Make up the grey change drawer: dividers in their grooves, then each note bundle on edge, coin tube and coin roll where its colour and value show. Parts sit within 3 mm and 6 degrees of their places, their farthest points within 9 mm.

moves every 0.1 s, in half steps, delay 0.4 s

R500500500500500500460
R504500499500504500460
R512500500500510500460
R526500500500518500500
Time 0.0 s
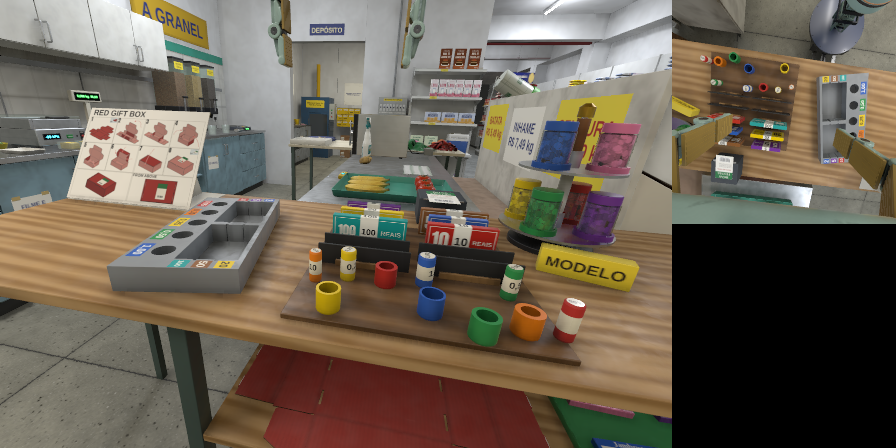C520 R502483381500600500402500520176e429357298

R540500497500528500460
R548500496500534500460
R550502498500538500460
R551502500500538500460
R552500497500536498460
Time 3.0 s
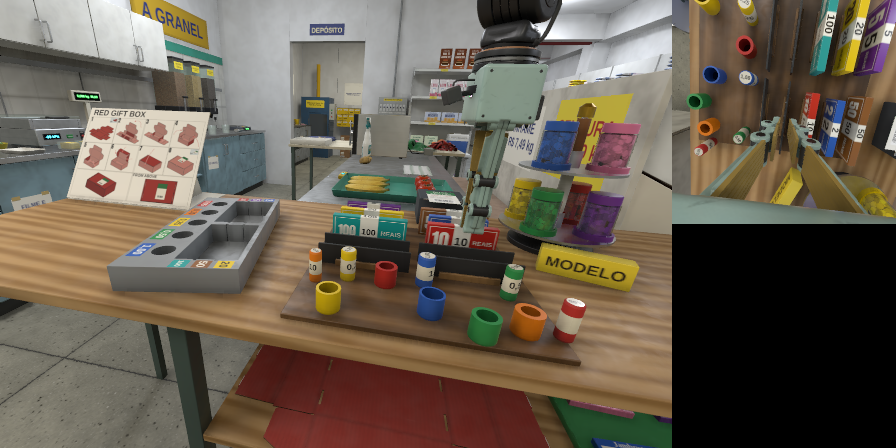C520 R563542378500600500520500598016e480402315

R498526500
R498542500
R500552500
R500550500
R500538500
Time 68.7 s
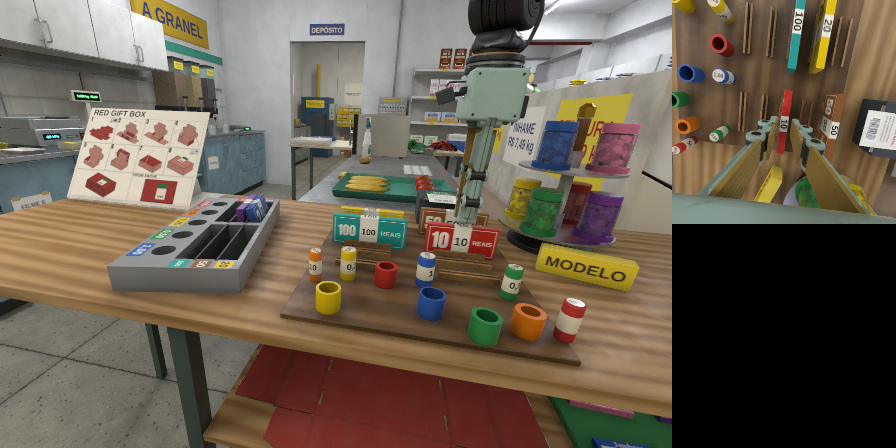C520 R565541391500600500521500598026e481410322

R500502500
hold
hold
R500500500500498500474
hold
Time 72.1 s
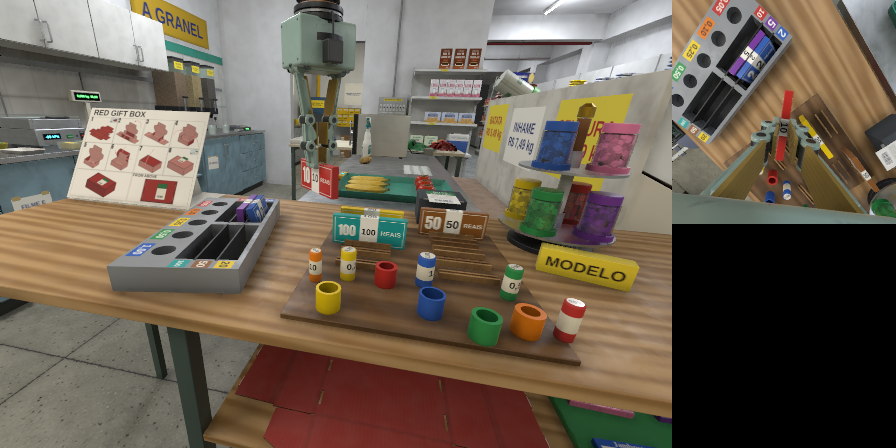C520 R489521411502600500585499552015e433375326

R393504528501532504500
R401514527501528504500
R415532523500524502500
R440552516500518502500
R461562511500512502500
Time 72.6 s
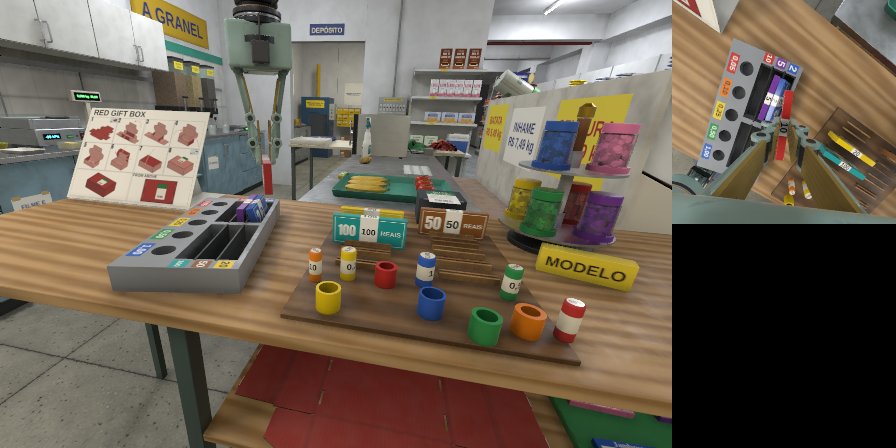C520 R459521419501600500597499522015e417371329

R483554505503506504500
R494538501
R500516500
R500504500
hold
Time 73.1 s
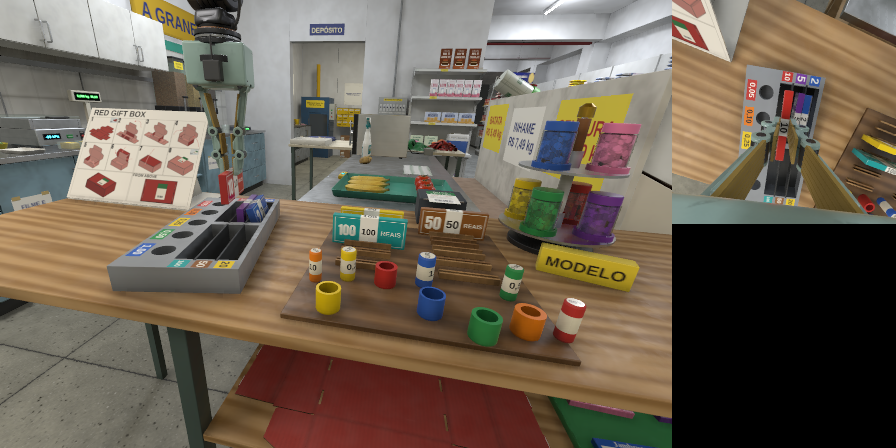C520 R440531424501600499600499502015e409374336

hold
R500506500
R500514500
R500526500
R500534500
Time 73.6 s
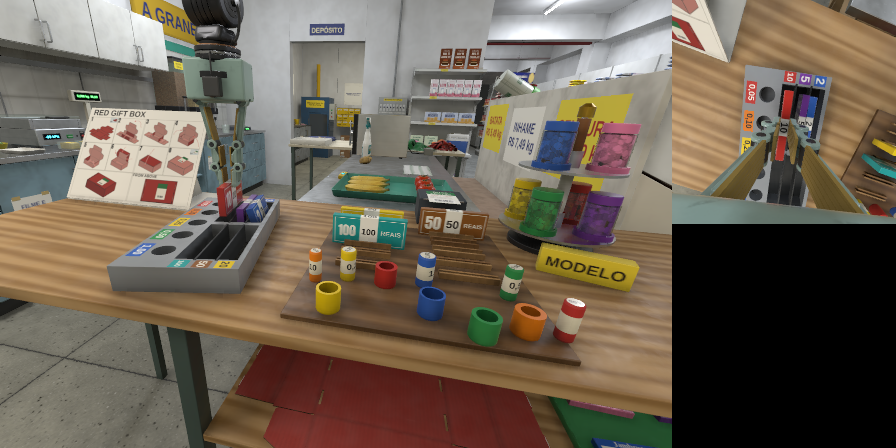C520 R439536425500600501600500502015e410376338

R500538500
R500536500
R500530500
R500524500
R500512500
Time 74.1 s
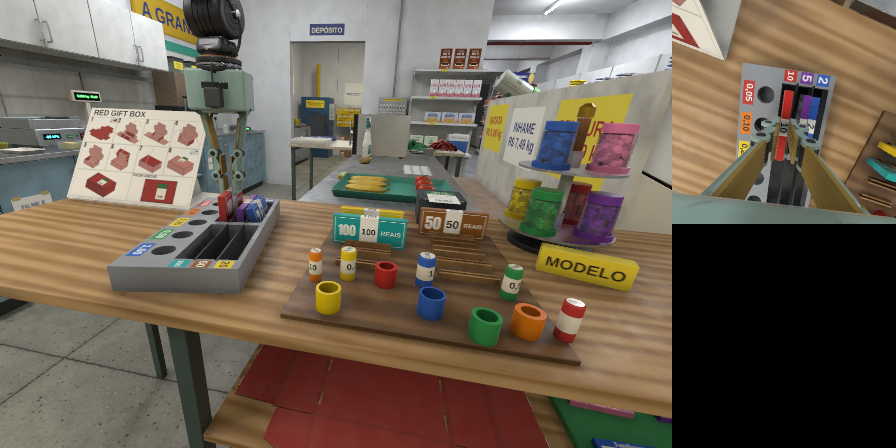C520 R439542425500600500600500502015e410378340

hold
hold
R500486500500500500510
R502470500500500500507
R510446498500496500500
R522438496500490500500
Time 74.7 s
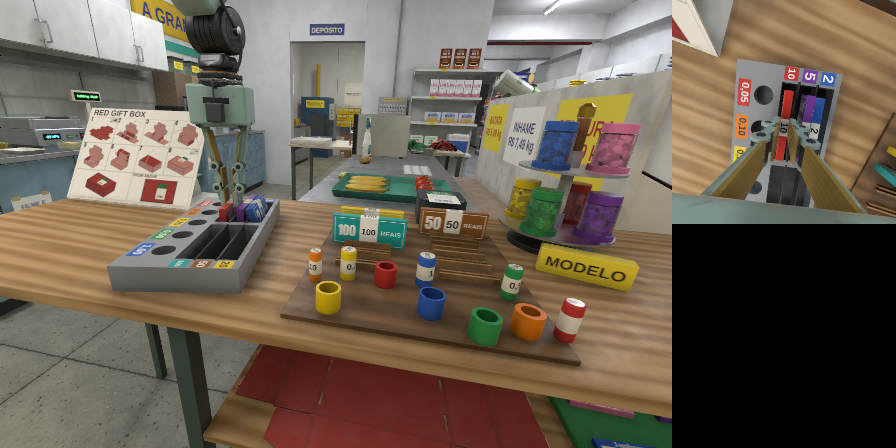C520 R439548425500600501600500502015e411382344

R544448495500480500500
R565470489498470500500
R582490490498464500500
R587498487498460500500
R587500487500460498500
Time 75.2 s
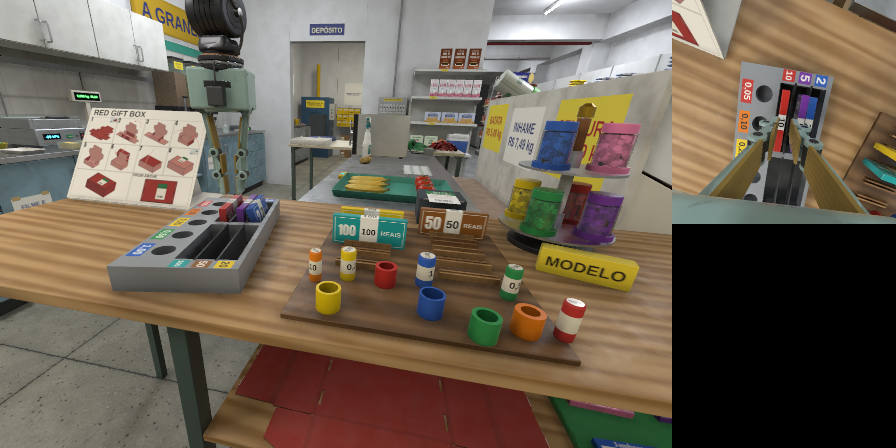C520 R440540425500600501600500504022e411377339

R587502487500460498500
R585500490500462498500
R587500489500462498500
R587502487500460498500
R585500488502460498500
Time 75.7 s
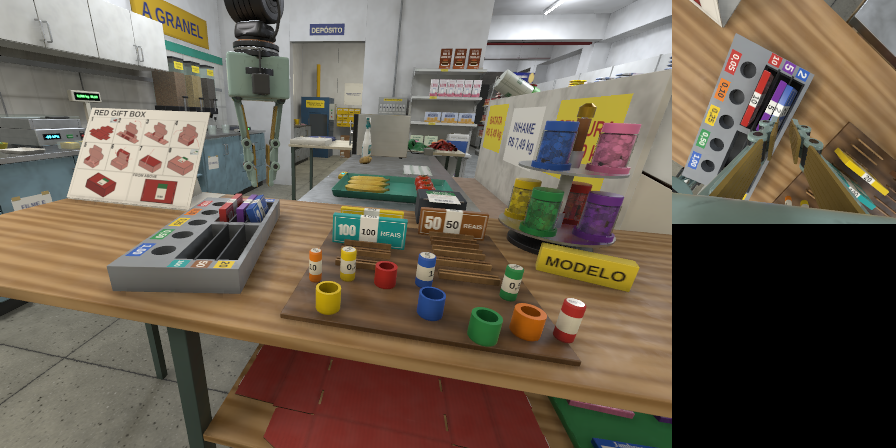C520 R461534421499600500593501537022e422378336

R585500490502460498500
R585500488499460496500
R587502489499460496500
R585502488500462498500
R585500488502462498500
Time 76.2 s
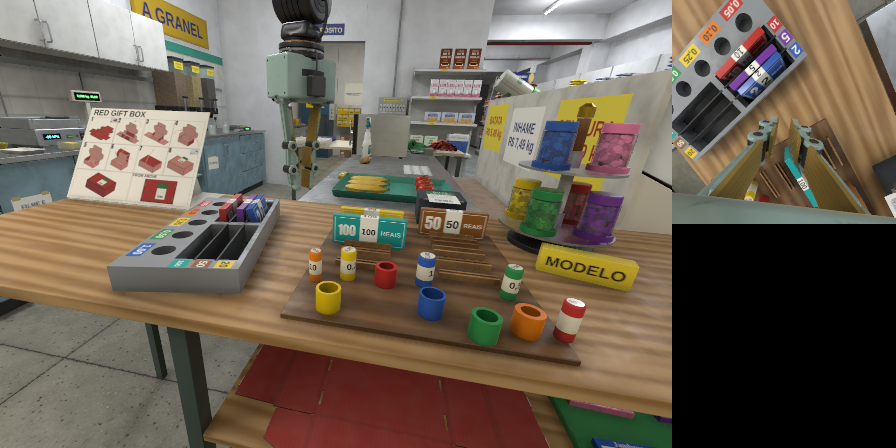C520 R481534418499600500576501565022e434383335

R583502488502462498500
R579512489500464498500
R571524490499468496500
R552534493499476496500
R530530497502486498500
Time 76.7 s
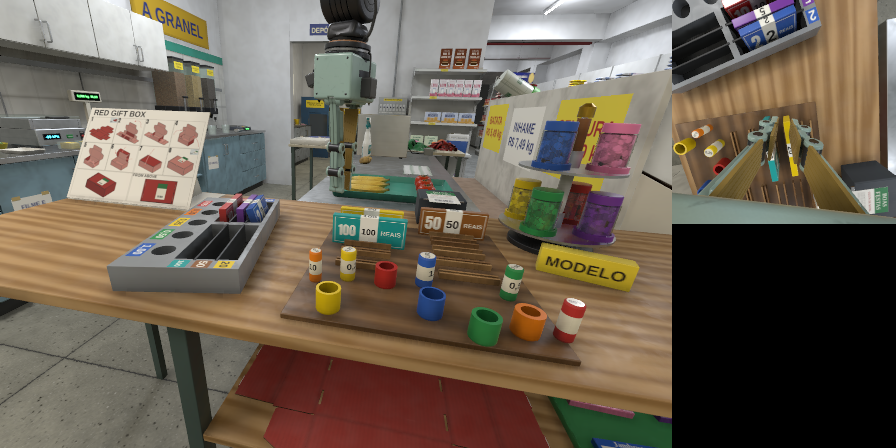C520 R506534415499600500545501589022e447389333

R512520500502494498500
hold
hold
hold
R500512500500500498504
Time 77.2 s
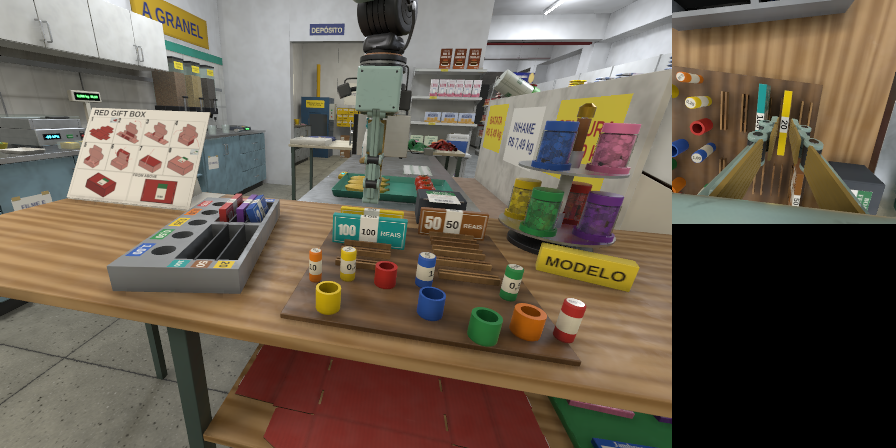C520 R522540413499600500521501598022e457397334

R500524500
R500530500
R500526500
R500516500
hold
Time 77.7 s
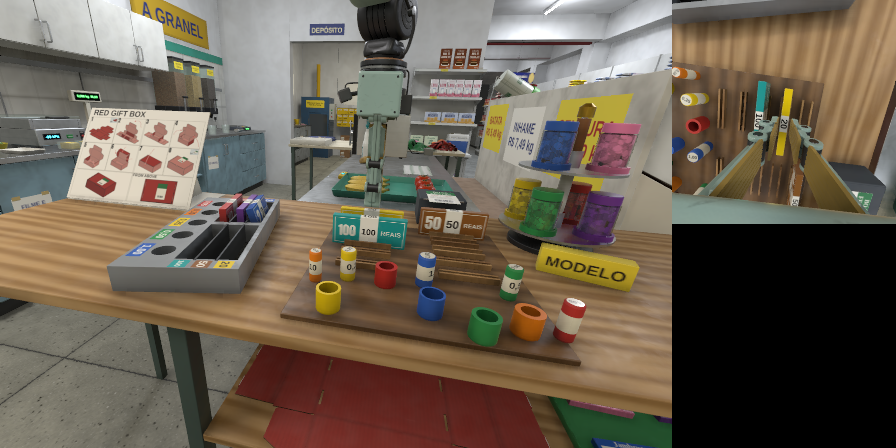C520 R522542413500600500520500598024e457398334

hold
hold
R500500500500502500474
hold
hold
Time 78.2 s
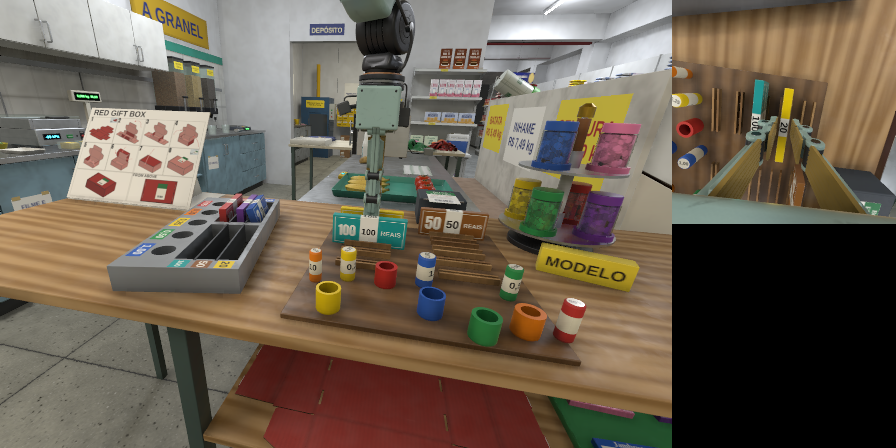C520 R522547413500600500520500598026e458400336

hold
hold
hold
hold
hold
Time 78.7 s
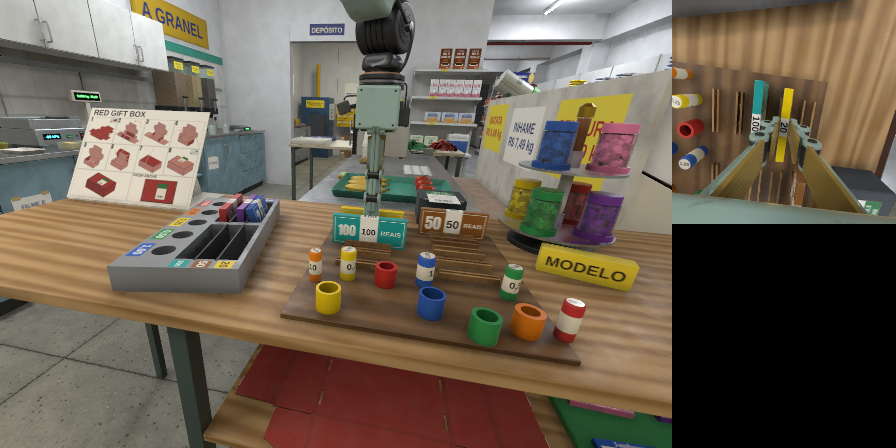C520 R522547413500600500521500598015e458400336

R500488500
R500472498
R495442497500502500500
R486418492500508500500
R467404483500518502500
R451410476500528502500
R440434472498534502500
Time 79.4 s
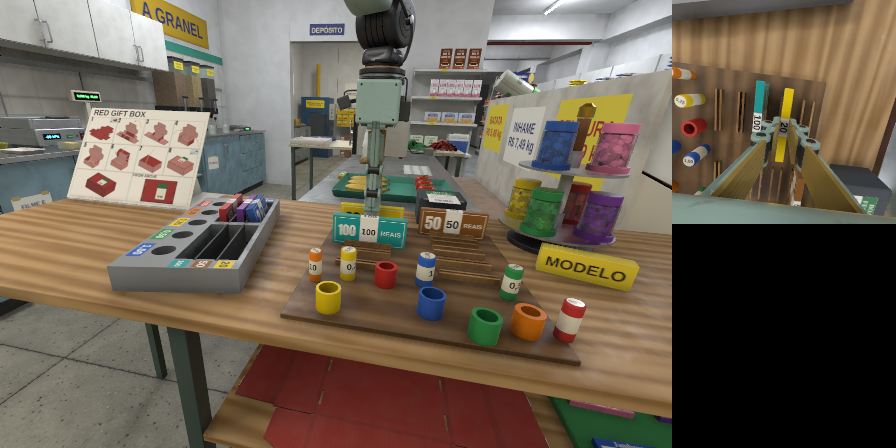C520 R522543412501600500521500598015e457399335

R436456468496538503500
R434482469496540503500
R434494469498540502500
R434500469498538502500
R435500466498538502500
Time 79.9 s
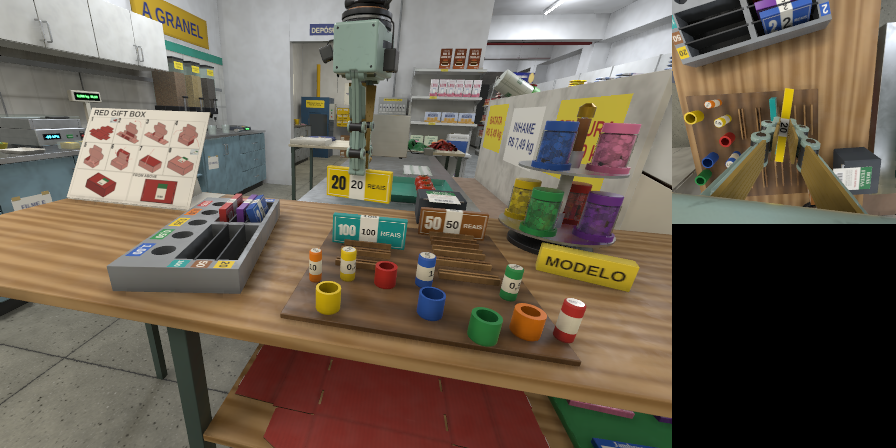C520 R511523407501600501542498591015e447383326

R433498467498538502500
R436500468498538502500
R436500468498538502500
R436500468498538502500
R433498467498538502500
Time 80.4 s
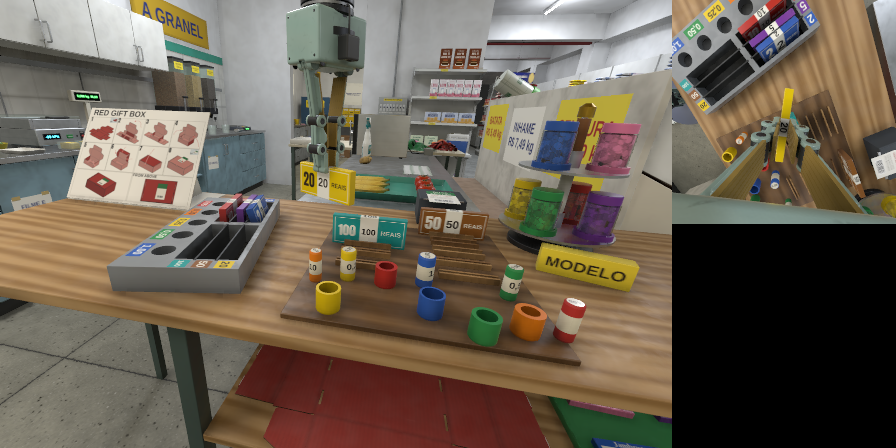C520 R494521399501600501571498570015e436372319

R435498466499538504500
R436500468499538504500
R436504468498538502500
R436516468498538502500
R440532470498534502500
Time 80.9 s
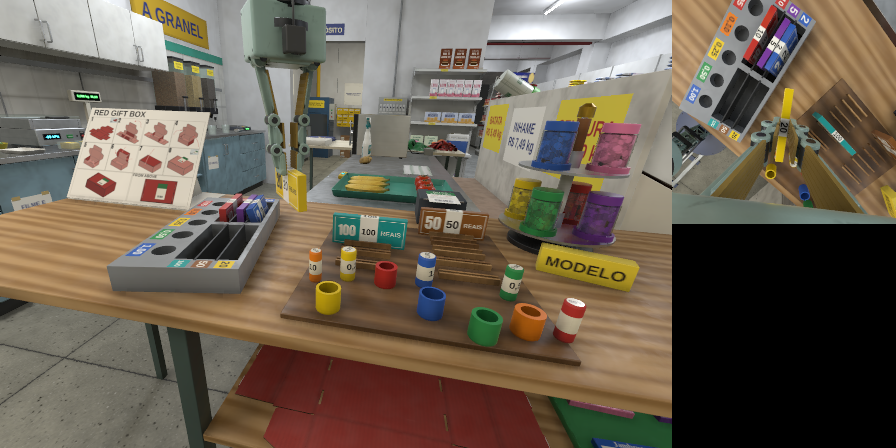C520 R477521390502600501591498541015e426364313

R454550477498528502500
R467560483498520502500
R482552491498510502500
R493534495500504502500
R500516500
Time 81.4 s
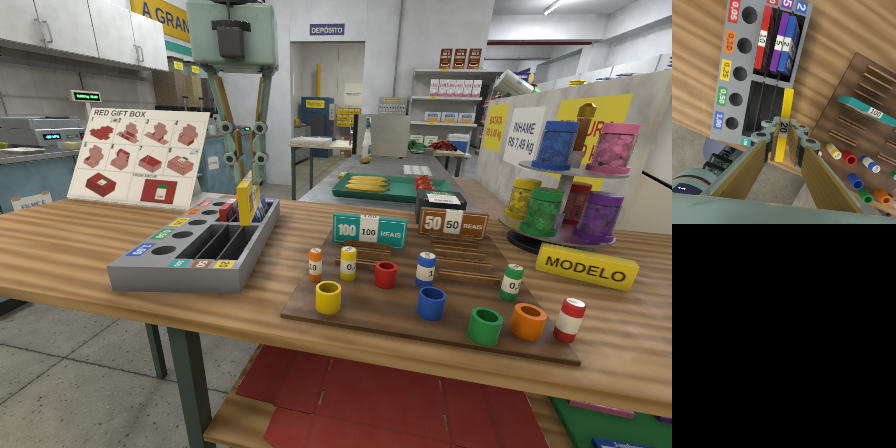C520 R461526382501600500600498509015e418358309

R500506500
hold
hold
R500506500
R500514500
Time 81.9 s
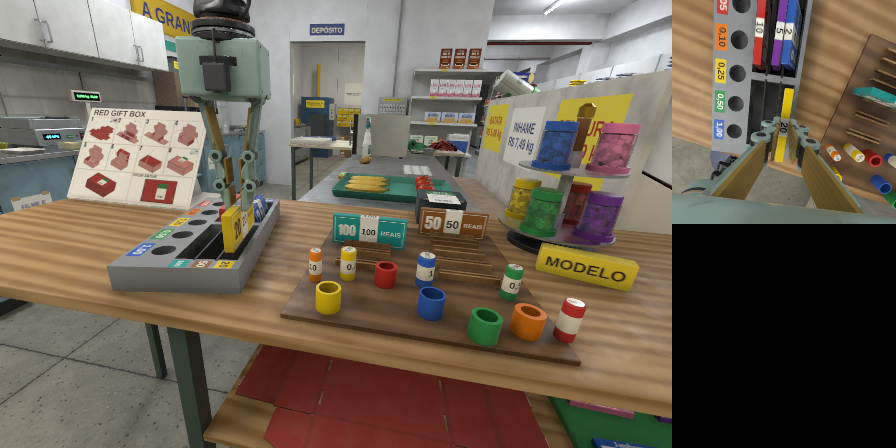C520 R457536381500600500600500501015e419362314

R500526500
R500534500
R500538500
R500538500
R500530500
